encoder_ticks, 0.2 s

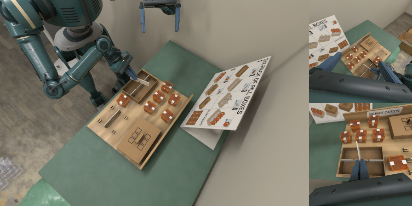R joints 43 16 -59 121 -162 95 48, 449 13 96, 63 25 -74, 38 -93 1, 2. L joints 74 30 -31 113 -112 100 16, 496 107 359, 59 -46 -67, -68 -72 -10, 110. Torso joints 382. Camera 807 -271 739, -26 35 -90, 70 71 8
2542,2231,1376,3425,202,3130,2592,2,2892,2393,1700,3329,772,3189,2226,110,382

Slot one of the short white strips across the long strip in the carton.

2624,2183,1268,3375,183,3178,2760,0,2889,2394,1700,3331,771,3187,2226,110,383
